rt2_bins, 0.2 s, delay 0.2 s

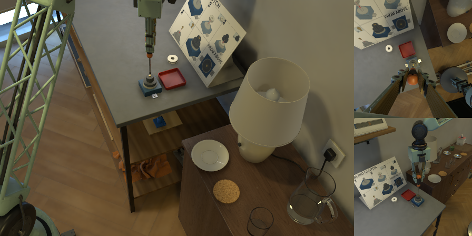R 652 562 258, -2 2 -100, -46 -89 0, 32. Camera 251 -539 1266, 27 56 -78, 92 -39 4

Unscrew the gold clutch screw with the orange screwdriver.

0 128 128 128 127 128 68 255
